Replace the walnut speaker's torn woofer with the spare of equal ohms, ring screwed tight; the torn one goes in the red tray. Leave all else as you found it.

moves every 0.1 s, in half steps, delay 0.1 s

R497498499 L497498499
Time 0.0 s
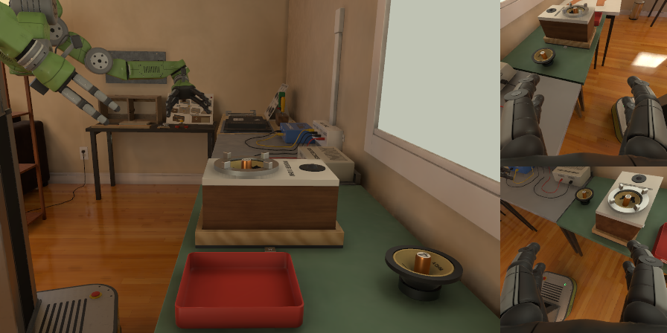C515 R421524466559565547554511417126t518426647i518574647m482574647r482426647e362497509 L450539600527554420404506472126t518574647i518426647m482426647r482574647e365498614

B501498500
B502492499
B504484497
B507475496
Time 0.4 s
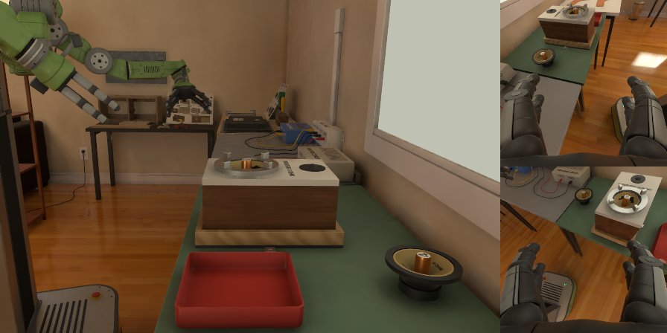C515 R421523464559565547554510417126t518426647i518574647m482574647r482426647e363497507 L451539598527554420404506472126t518574647i518426647m482426647r482574647e366498613

R502504490 B509467495
L505500491 B511460494
B512453492
B514448491
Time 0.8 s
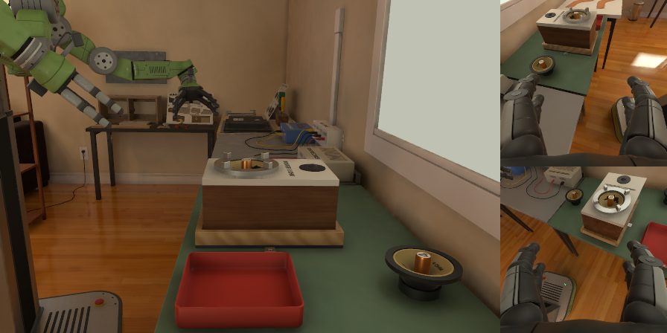C515 R428524449560565546553511416126t518426647i518574647m482574647r482426647e370497495 L461539583526554420404506473126t518574647i518426647m482426647r482574647e374498601

B515444491
B516441491
B516438490
B516437490
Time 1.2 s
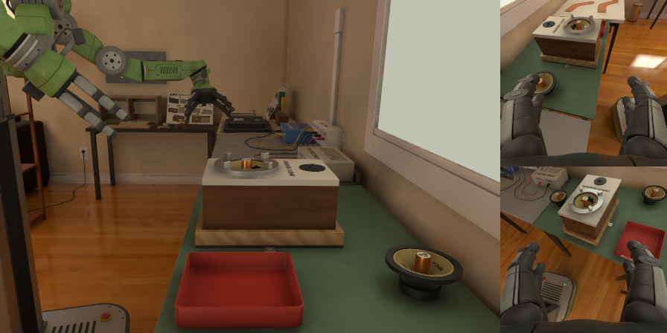C515 R439524426561565544550511414126t518426647i518574647m482574647r482426647e381497474 L475539558523554419403506476126t518574647i518426647m482426647r482574647e388498580

B517436490
B517438490
B516440490
B515443491
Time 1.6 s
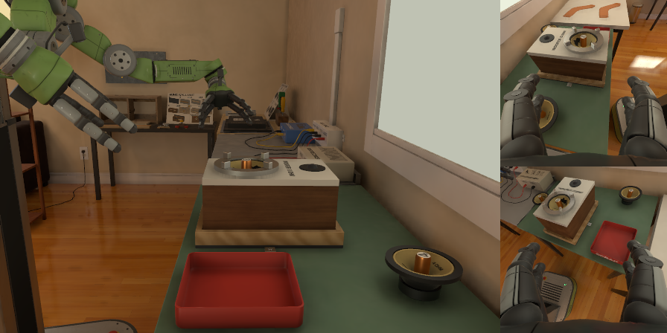C515 R450524398563565543548511413126t518426647i518574647m482574647r482426647e394497449 L490539530521554419402506479126t518574647i518426647m482426647r482574647e404498555

B514447491
B512452492
B511460493
B509466495
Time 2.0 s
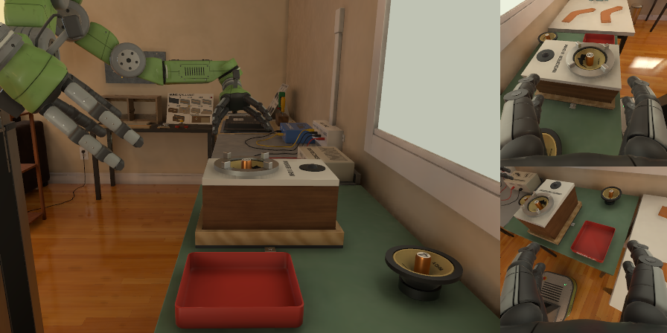C515 R459524374564565541545511412126t518426647i518574647m482574647r482426647e405497424 L502539504519554418402506482126t518574647i518426647m482426647r482574647e419498529

B507474496
B505482497
B503491498
hold
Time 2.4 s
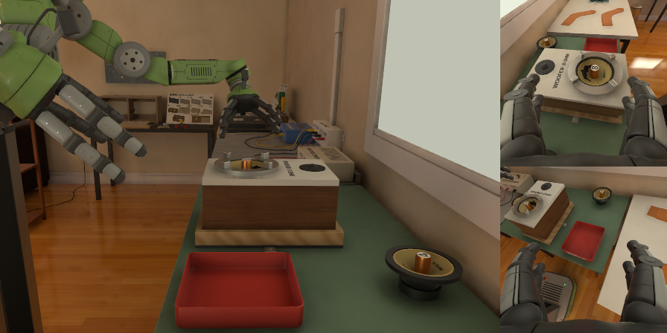C515 R462524366564565540545511411126t518426647i518574647m482574647r482426647e408497417 L507539496518554418402506483126t518574647i518426647m482426647r482574647e423498521

hold
hold
hold
hold
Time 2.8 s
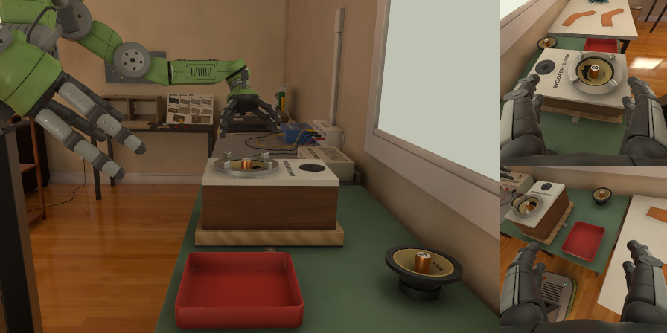C515 R462524367564565540545511411126t518426647i518574647m482574647r482426647e409497416 L506539497518554418402506483126t518574647i518426647m482426647r482574647e423498521

hold
Rt500498499i500502499m500502499r500498499
Rt500491495i500509495m500509495r500491495
Rt500482488i500519489m500519489r500481489
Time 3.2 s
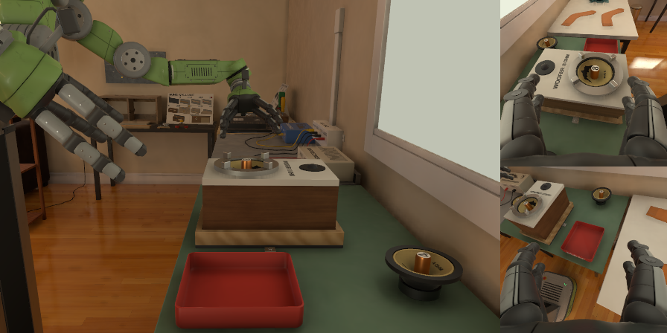C515 R462524366564565540545511411126t518423645i518576645m482576645r482424645e409497416 L507539496518554418402506483126t518574647i518426647m482426647r482574647e423498521

Rt500478484i500524485m500524485r500476485
Rt500482486i500520487m500520487r500480487
Ri500511491m500511491r500489491
Rt500497497
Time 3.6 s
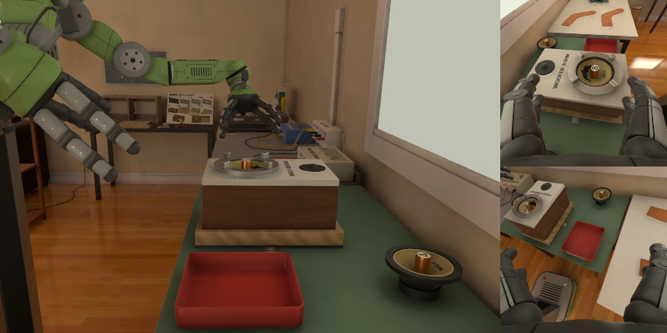C515 R462524366564565540545511411126t518399628i518601630m482601630r482399630e409497416 L507539496518554418402506483126t518574647i518426647m482426647r482574647e423498521

hold
Ri500501499m500501499r500499499
R508498493495496499500t500506504i500494503m500494503r500506503 L496498505504502495500
R525494483489490497500t500511509 L496498512512504486500
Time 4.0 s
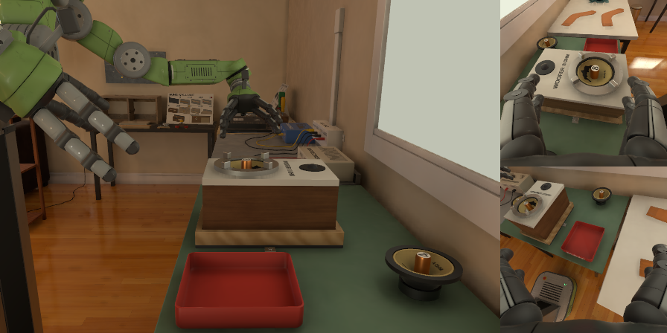C515 R462524366564565540545511411126t518399627i518600630m482600630r482400630e409497416 L507539496518554418402507483126t518574647i518426647m482426647r482574647e423498521

R553492475480484498500t500510508i500494503m500494503r500506503 L493496520522506475500
R579494472473478498500t500505504i500495503m500495503r500505503 L490496527531510465500
R594496478471476499500t500502501i500494503m500494503r500506503 L489496532537514461500
R605498493472476503500t500511506i500480510m500480510r500520510 L491496536542518461500
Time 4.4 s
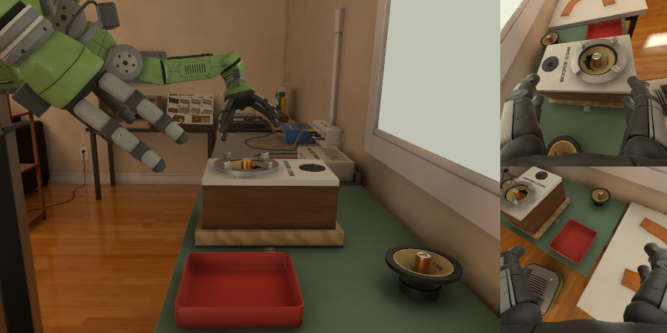C515 R476523361560571538557496418126t518410636i518591635m482591635r482409635e411501407 L505539502525564427405529492126t518574647i518426647m482426647r482574647e419500519

R608500512473478505500t500501501i500497502m500497502r500503502 L491496536543518463500
R606502530474480507500t500510505i500485507m500485507r500515507 L490498538543520463500
R599504545475482505500t500495498i500509496m500509496r500491496 L490498538544520464500
R593506558476482507500 L489496539547520465500
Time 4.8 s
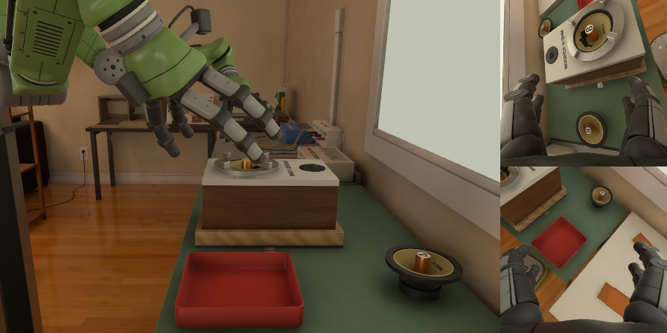C515 R501524366549581532571484432126t518417640i518579642m482579642r482421642e422505398 L504539511538577448419554521126t518574647i518426647m482426647r482574647e409503516

R584508571477482509500 L488496538549522468500
R576510580480482510500t500498498 L488498535550522470500
R567512588482484509500e544508515 L488498535549522473500e478506490
R557514594482484509500 L491496536550522475500
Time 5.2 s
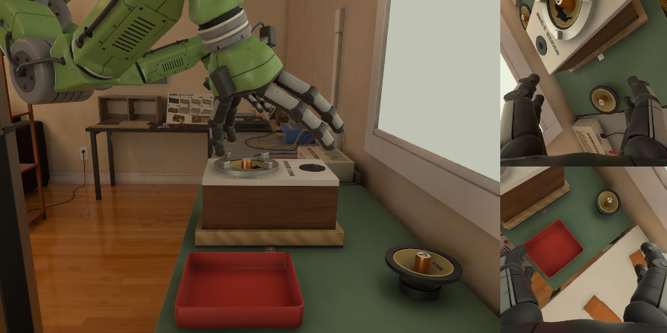C515 R516527380540588526580481443126t518411637i518589637m482589637r482411637e429504399 L503539518547582468435557550126t518574647i518426647m482426647r482574647e403506513

R545514602483484510500 L489498537553524475500
R535512605486484511500 L489498537554524477500
R524512609486486511500 L489500537553522480500
R513514611486486511500 L489500537554522482500
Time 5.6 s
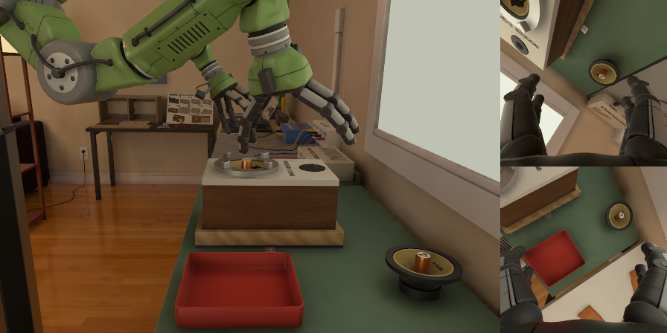C515 R525530401530594519587481455126t518411636i518589637m482589637r482411637e437504404 L501538527557581490455541579126t518574647i518426647m482426647r482574647e396508510

R503514610488486512500 L489498537554520484500
R494514611490486511500 L490498534551518488500
R484514610490486511500 L492498526543514490500
R475514606490488511500 L492500519531510493500
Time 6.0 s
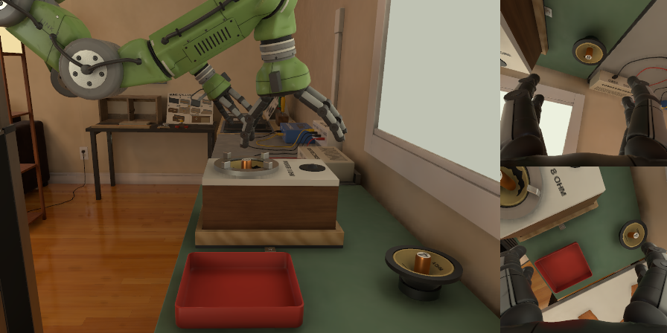C515 R525534425520597512593485466126t518411636i518589637m482589637r482411637e441503412 L500538535565575511471511595126t518574647i518426647m482426647r482574647e388510507

R465514605491488512500 L495500510519506496500
R459514604493488511500
R456514601493488511500 L498500501502500499500
R453514600493488511500
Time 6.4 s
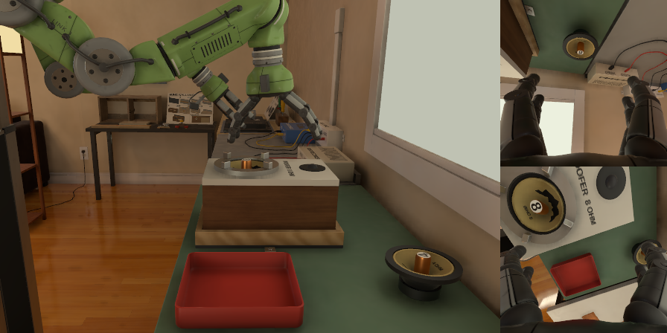C515 R518537447511599506596491475126t518411636i518589637m482589637r482411637e442502420 L499538537567572517475500597126t518574647i518426647m482426647r482574647e384511507

R452514594493488511500
R452512587495490510500
R459510571496492509500
R471508552498494508500
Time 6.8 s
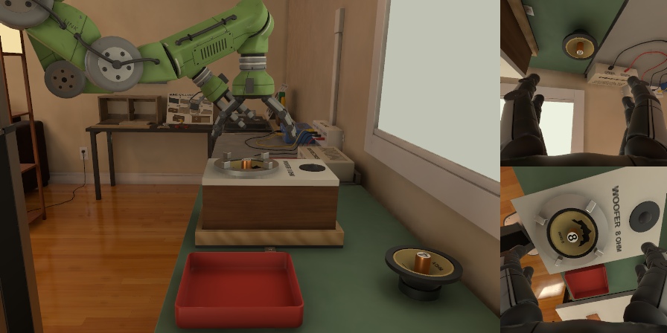C515 R507540466503600501598497483126t518411636i518589637m482589637r482411637e441501428 L499538537567572517475500597126t518574647i518426647m482426647r482574647e384511507

R481504530
R491500512501498502500
hold
hold
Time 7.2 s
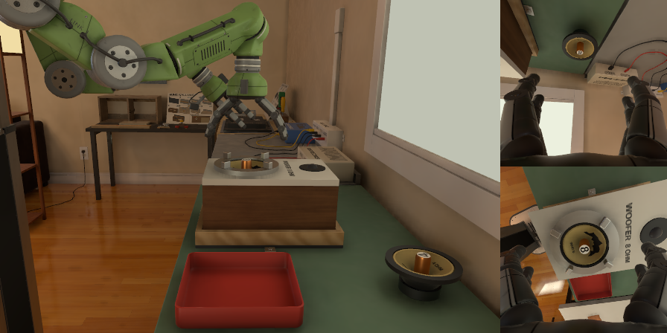C515 R504541472500600500599500485126t518411636i518589637m482589637r482411637e442500432 L499538537567572517475501597126t518574647i518426647m482426647r482574647e384511507

hold
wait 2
R496498498 L497498499
hold
L496498498
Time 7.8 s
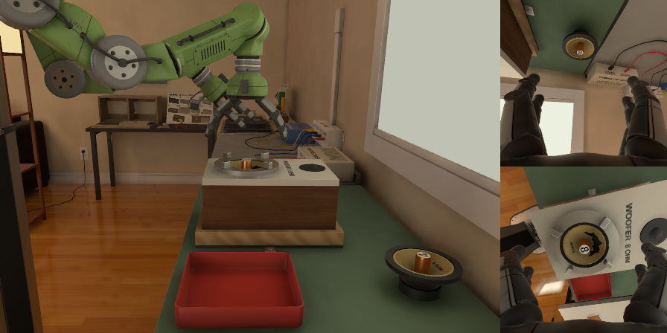C515 R504541472500600500599500485126t518411636i518589637m482589637r482411637e442500432 L499538537567572517475501597126t518574647i518426647m482426647r482574647e384511507

hold
hold
R499520494
R498542489
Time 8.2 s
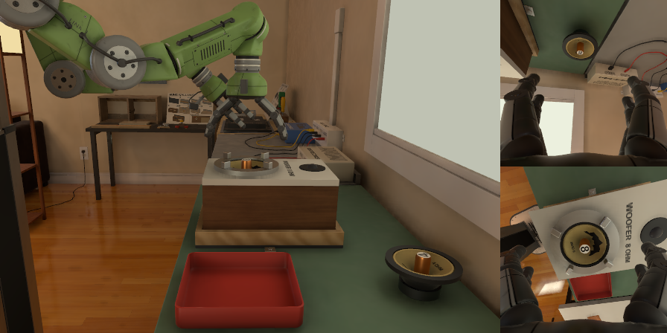C515 R504541472500600500599500485126t518411636i518589637m482589637r482411637e441500432 L499538537567572517475501597126t518574647i518426647m482426647r482574647e384511506

R497560488
R498564489
R498556492
R500540496
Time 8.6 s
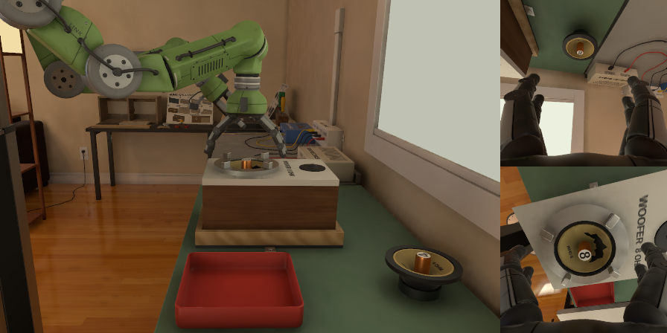C515 R504554470499600500599501485126t518411636i518589637m482589637r482411637e439505430 L499538537567572517475501597126t518574647i518426647m482426647r482574647e384511506

R499520498
hold
hold
Rt500501501i500496502m500496502r500504502
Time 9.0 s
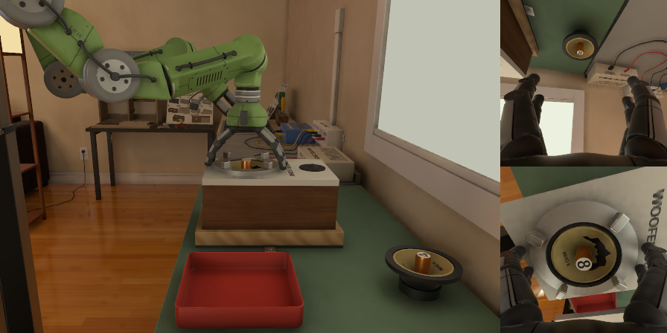C515 R504558470500600500599500485126t518411636i518589637m482589637r482411637e439506429 L499538537567572517475501597126t518574647i518426647m482426647r482574647e384511506

Rt500507505i500491506m500491506r500509506
Rt500511508i500488508m500488508r500512508
Rt500510507i500489507m500489507r500511507
Rt500507504i500501499m500502499r500499499
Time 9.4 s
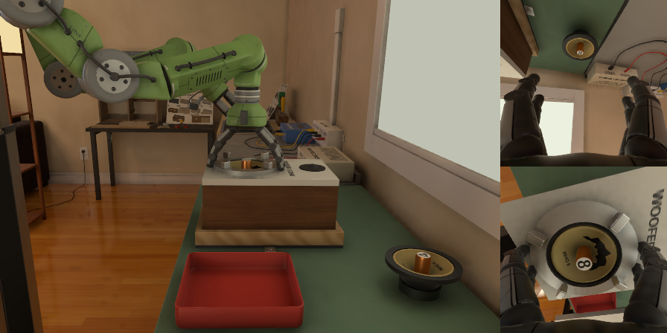C515 R504558470500600500599500485126t518417641i518583641m482584641r482417641e439506429 L499538537567572517475501597126t518574647i518426647m482426647r482574647e384511506

Rt500502500i500492503m500491503r500509503
Rt500507502i500482507m500482507r500518507
R499502498t500511504i500474509m500474509r500524508
R497502499500496500500i500476508m500476508 Lt500497500i500503500m500503500r500497500
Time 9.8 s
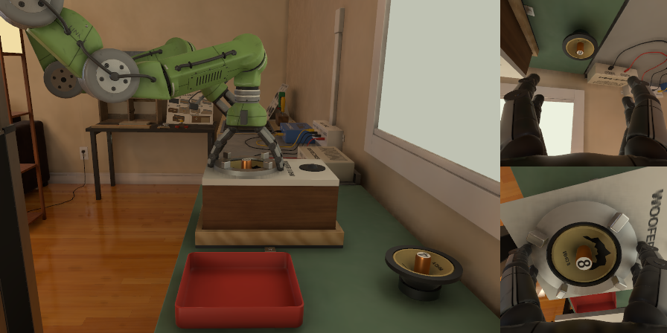C515 R504558470500600500599500485126t519419642i518582642m482582642r482418642e439506429 L499538537567572517475501597126t518574647i518426647m482426647r482574647e384511507

R497502499498470501500t500512504i500478507 Lt500492500i500509500m500509500r500491500
R496500500498438501500m500478507 Lt500488500i500512500m500512500r500488500
R496500500500414500500 Lt500490500i500511500m500511500r500489500
R497500499501400502500r500525508 Lt500493500i500511500m500511500r500489500
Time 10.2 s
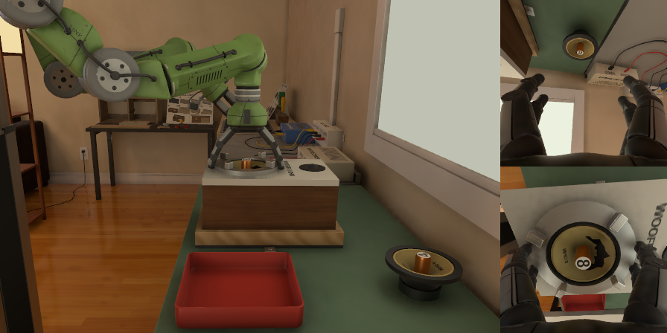C515 R504558470500600500600500507126t519419642i518581643m482581642r482418642e439506430 L499538537567572517475501597114t518565647i518435647m482435647r482565647e384511506

R497500499501396502500 Lt500494500i500511500m500511500r500489500
R497500499498394501500 Lt500495500i500511500m500511500r500489500
R497500499498396501500 Lt500494500i500511500m500511500r500489500
R497500499498394501500 Lt500493500i500511500m500511500r500489500
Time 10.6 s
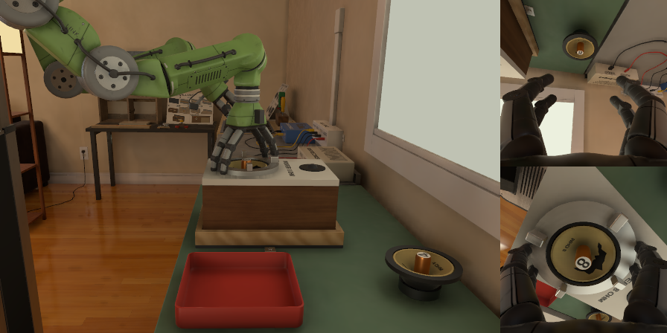C515 R504558470500600500568500573126t519419642i518581642m482581642r482418642e439505429 L499538537567572517475501597091t518556647i518449647m482449647r482551647e384511506

R497500499498396501500 Lt500492500i500511500m500511500r500489500
R497500499498394501500 Lt500491500i500512500m500512500r500488500
R499500498498394501500 Lt500491500i500512500m500512500r500488500
R500500500498396501500 Lt500491500i500510500m500510500r500490500
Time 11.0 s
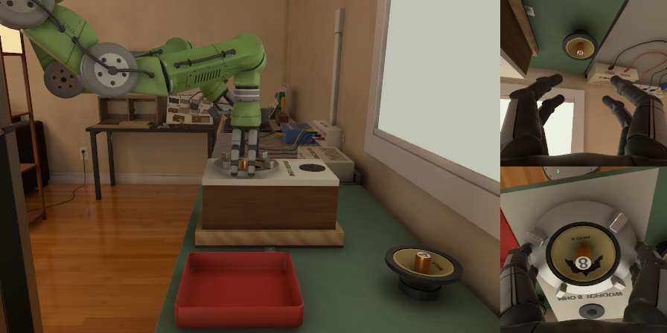C515 R504558470500600500498500600126t519419642i518581642m482581642r482418642e438503429 L499538537567572517475501597068t518546647i518462647m482462647r482538647e384511507

R498500501498394501500 Lt500490500i500506500m500506500r500494500
R498500501498394501500 Lt500488500
R498500501497396499500e501486502 Lt500498499i500505499m500505499r500495499
R498500501499396498500t498512505i501480507m501479507r501525509 Lt500495498i500511497m500511497r500489497e503502501
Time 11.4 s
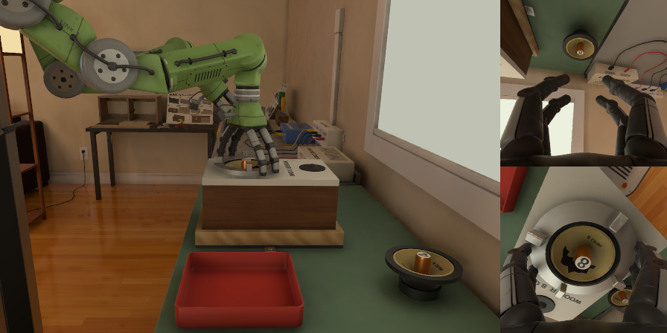C515 R504557470500600500428499570126t519419642i518580643m482581642r482418642e439501429 L499538537567572517475501597046t518533647i518472647m482472647r482528647e384511507

R498500501500394500500e500488500 Lt500499500i500501500m500501500r500499500
R498500501500396500500 Lt500493499i500505499m500505499r500495499e503506501
R498500501499396498500 Lt500497501i500494501m500494501r500506501
R498500501499394498500e498486501
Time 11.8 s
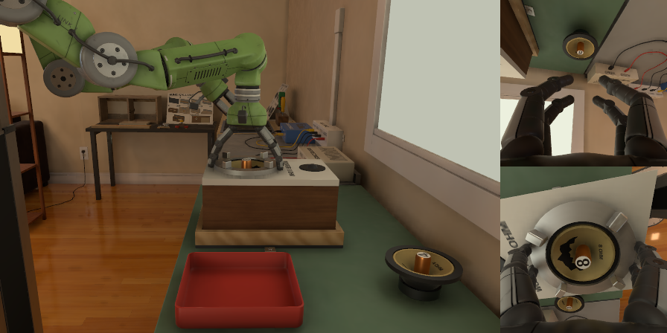C515 R504557469499600500400499501126t519419642i518581643m482581642r482418642e439499429 L499538537567572517475500597036t518529646i518477646m482477646r482523646e384510506

R498500501500394500500i501480507m501480507r501526509 Li500495501m500495501r500505501e503500501
R497500502500394500500
R497500502500394500500
R497500502500394500500
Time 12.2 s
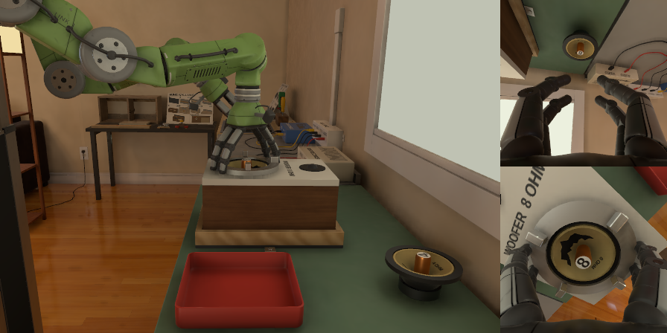C515 R504557469500600500428500431126t519419642i518581642m482581642r482418642e438497429 L499538537567572517475501597038t518527647i518473647m482473647r482527647e384511507

R497502502500396500500
R497500502500396500500
R496500500500394500500
R496502500500394500500
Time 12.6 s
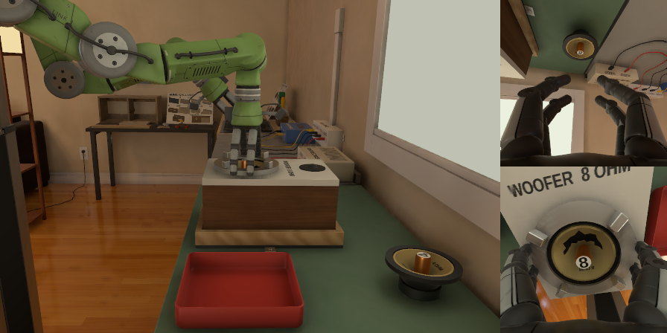C515 R504557470500600500497500400126t519419642i518581642m482581642r482418642e438495429 L499538537567572517475501597039t518527647i518473647m482473647r482527647e384511507

R496502500500394500500i501479507m501479507r501525508
R496500500500398500500i501479507m501478507r501525508
R496502500500408500500
R497502499500422500500t499509503i501484506m501484506r501518507
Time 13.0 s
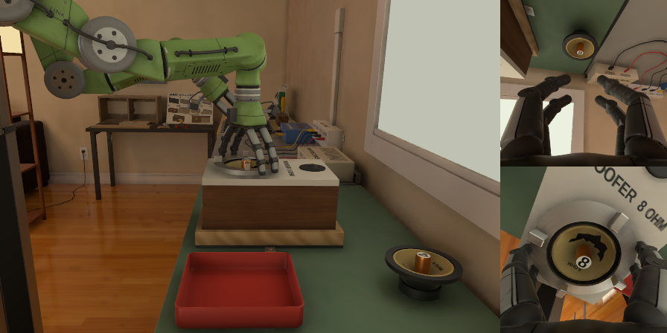C515 R504557470500600500567500426126t519419642i518581642m482581642r482419642e438492429 L499538537567572517475501597039t518527647i518473647m482473647r482527647e384511507

R497500499500454500500t500503501i500495502m500495502r500506502
Rt500499500i500501500m500501500r500499500
R497500499500498500500t500498499i500501499m500501499r500499499
R497500499t500498499i500501499m500501499r500498499
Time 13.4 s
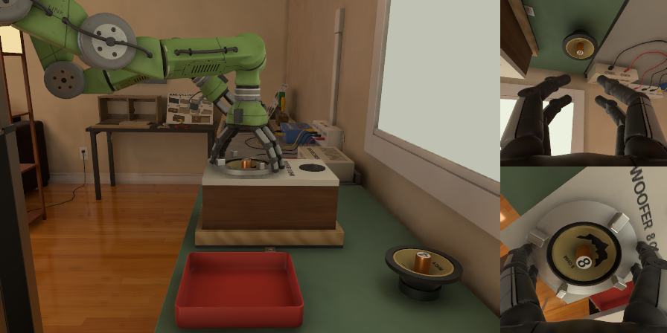C515 R504557470500600500589500455126t519419642i518583641m482583641r482417642e438491429 L499538537567572517475501597039t518527647i518473647m482473647r482527647e384511507

Rt500498498i500501499m500501499r500498498
Rt500494496i500505496m500505496r500494496
Rt500494496i500506496m500506496
Ri500504497m500504497
Rm500501499
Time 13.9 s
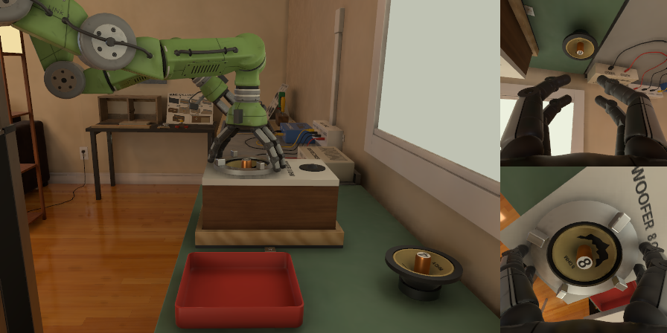C515 R504557470500600500589500455126t519412638i518588638m482588637r482412638e438492429 L499538537567572517475501597039t518527647i518473647m482473647r482527647e384511507

hold
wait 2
R499498498500530500500
R499500498500564500500
R499500498499590498500
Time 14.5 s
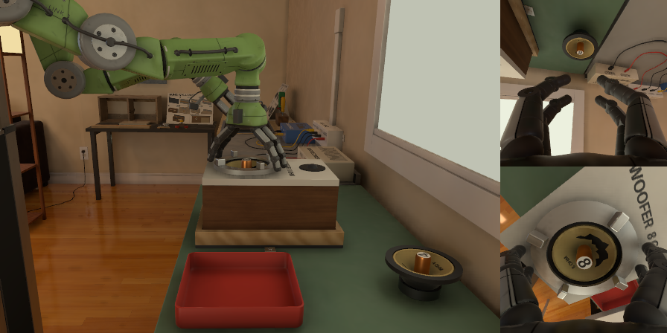C515 R504557470500600500586500448126t519411637i518590636m482589636r482411637e438492429 L499538537567572517475501597039t518527647i518473647m482473647r482527647e384511507

R497500499499606498500
R498498501502612499500
R499498498502612499500
R499500498500612500500
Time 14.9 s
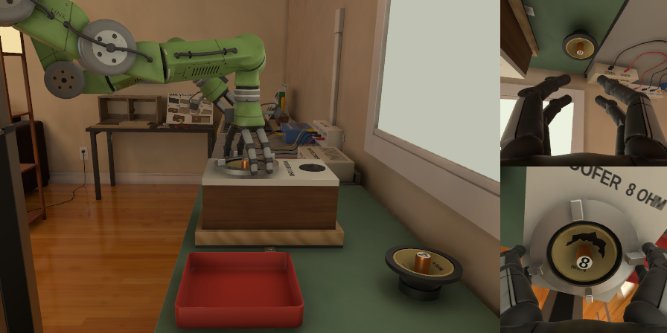C515 R504558470500600500529500404126t519411637i518590636m482589636r482411637e438494429 L499538537567572517475501597039t518527647i518473647m482473647r482527647e384511507

R499500498500612500500e503504501
R497498499500614500500
R497498499500614500500
R497500499500612500500
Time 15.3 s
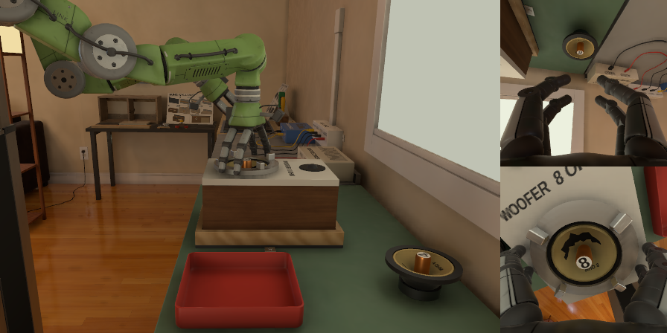C515 R504558470500600500449500414126t519411637i518590636m482589636r482411637e438496429 L499538537567572517475501597039t518527647i518473647m482473647r482527647e384511507

R499500498500612500500
R499500498500612500500
R499500498499612498500
R499500498499612498500
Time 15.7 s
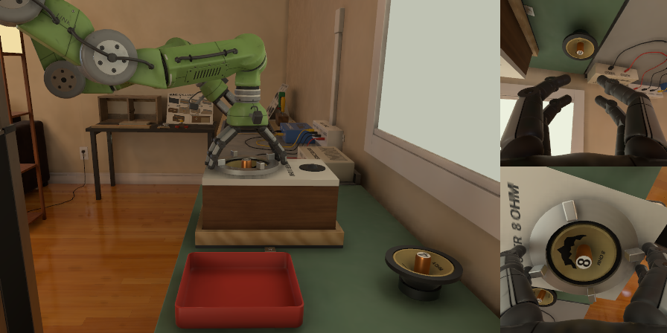C515 R504558470500600500402500479126t519411637i518590636m482589636r482411637e438498429 L499538537567572517475501597039t518527647i518473647m482473647r482527647e384511507

R497498499500614500500
R497498499500612500500
R499500498500612500500
R500500500502612499500
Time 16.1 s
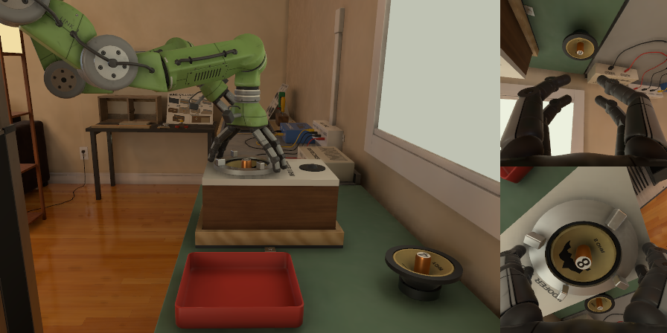C515 R504558470500600500419500558126t519411637i518590636m482589636r482411637e438501429 L499538537567572517475501597039t518527647i518473647m482473647r482527647e384511507

R499500498502610499500
R499498498500598500500
R499498498500580500500
R497500499500546500500
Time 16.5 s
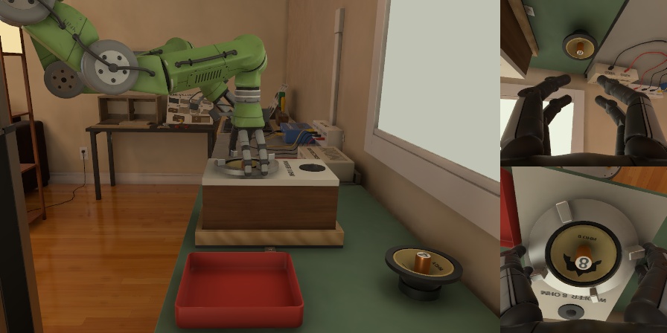C515 R504558470500600500484500599126t519411637i518590636m482589636r482410637e439502429 L499538537567572517475501597039t518527647i518473647m482473647r482527647e384511507

R497500499500516500500
hold
Rt500503502i500497502m500499501r500505503
Rt500509506i500492506m500493505r500510507
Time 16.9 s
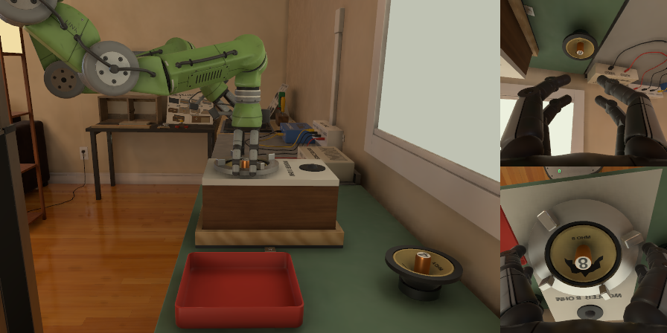C515 R504558470500600500505500600126t519411637i518590636m482589636r482411637e439503429 L499538537567572517475501597039t518527647i518473647m482473647r482527647e384511506

Rt500512508i500488508m500489508r500513509
Rt500511507i500488508m500489508r500513507
Rt500499499i500499501m500496503r500505502
Rt499504500i500491503m500492502r500512504
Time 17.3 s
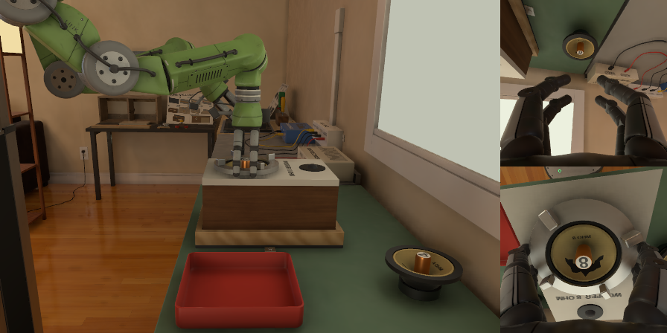C515 R504558469500600500505500600126t519418642i518584642m482584642r482418643e439503429 L499538537567572517475501597039t518527647i518473647m482473647r482527647e384511506

Rt500509503i500482506m500484505r500519507
Rt500514506i500476508m500478507r500527509
R497500499500494500500t500514506i500478508m500480507
R497500499500468500500i500479507m500481507
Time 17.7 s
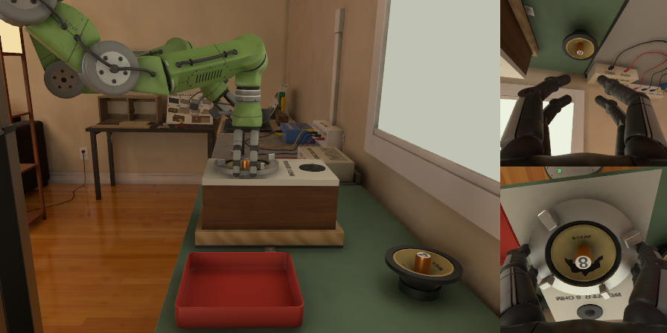C515 R504558470500600500505500600126t519418641i518581642m482582642r482418642e439503429 L499538537567572517475501597039t518527647i518473647m482473647r482527647e384511507

R497498499500438500500
R497498499500412500500
R497500499500396500500
R497498499500388500500
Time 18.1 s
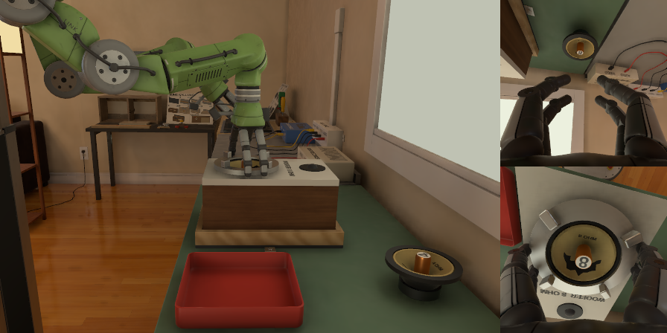C515 R504558470500600500465500594126t519418642i518581642m482582642r482419643e439502429 L499538537567572517475501597039t518527647i518473647m482473647r482527647e384511507

R499498498500386500500
R499498498501388502500
R499498498501388502500
R499498498500388500500
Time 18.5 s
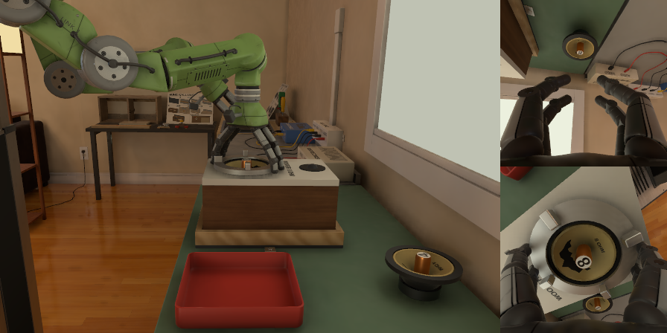C515 R504557470500600500404500529126t519419642i518582642m482582641r482419643e439500429 L499538537567572517475501597039t518527647i518473647m482473647r482527647e384511507

R499498498500386500500e500482500
R499498498501386502500
R499498498501388502500
R499498498498386501500
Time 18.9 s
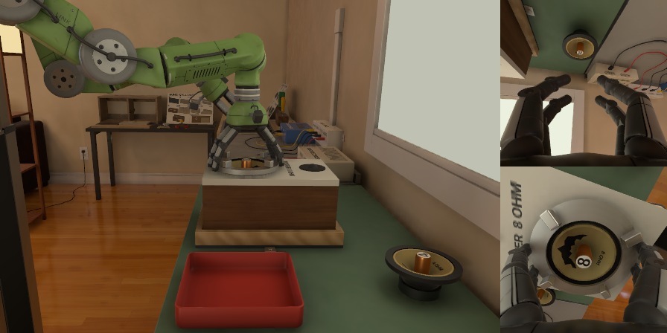C515 R504557470500600500409500458126t519419642i518582642m482582641r482419643e438497429 L499538537567572517475501597039t518527647i518473647m482473647r482527647e384511507

R499498498498386501500
R499498498498386501500
R499498498498388501500
R502498499498388501500
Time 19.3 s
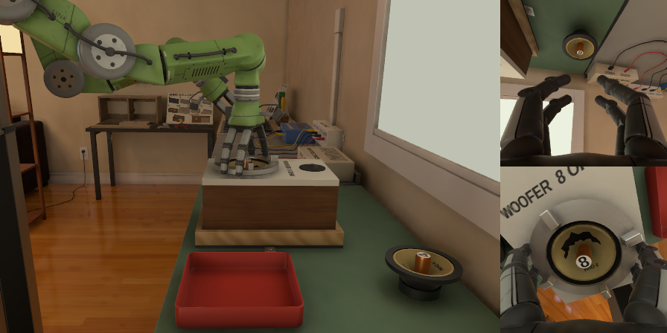C515 R504557470501600500470500404126t519419642i518582642m482582641r482419643e438495429 L499538537567572517475501597039t518527647i518473647m482473647r482527647e384511507

R502498499498388501500
R500498500498386501500
R500498500498388501500
R500498500500404500500
